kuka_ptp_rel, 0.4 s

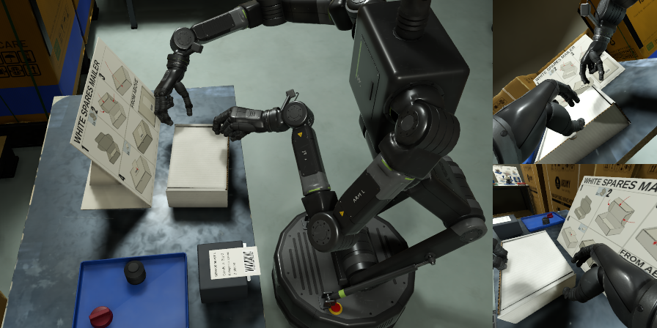R joints 63 46 -67 72 118 -53 -20, 551 -179 858, -26 52 -81, 82 57 10, 55, tips 15 12 124, 23 82 126, 6 81 125, -10 40 66, -22 39 60. L joints 32 10 -69 119 -27 -80 56, 419 -78 877, 52 -13 -84, -81 24 -54, 33, tips 15 -22 124, 24 -71 125, 6 -70 125, -10 -40 66, -21 -39 60. Torso joints 270. Base. Camera 467 879 1852, -7 -65 -76, -99 10 0

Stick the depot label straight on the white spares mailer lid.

R: PTP_REL {A1 -2.24, A2 6.33, A3 2.03, A4 10.84, A5 -1.13, A6 8.22, A7 -9.66}
R: GRIP(23.4)
R: SET_thumb({thumb_x 0.0, thumb_y 10.9, thumb_z 0.1})
R: SET_index({index_x 0.0, index_y -17.2, index_z 0.1})
R: SET_middle({middle_x 0.0, middle_y -16.3, middle_z 0.1})
L: PTP_REL {A1 -6.62, A2 9.83, A3 -3.25, A4 3.00, A5 -22.96, A6 4.51, A7 12.30}
L: GRIP(23.3)
L: SET_thumb({thumb_x 1.2, thumb_y -8.9, thumb_z -2.2})
L: SET_index({index_x -0.5, index_y 4.1, index_z -1.1})
L: SET_middle({middle_x 0.0, middle_y 4.0, middle_z -1.3})
L: SET_ring({ring_x -1.0, ring_y 0.0, ring_z -0.2})
L: SET_little({little_x -0.2, little_y 0.0, little_z -1.1})
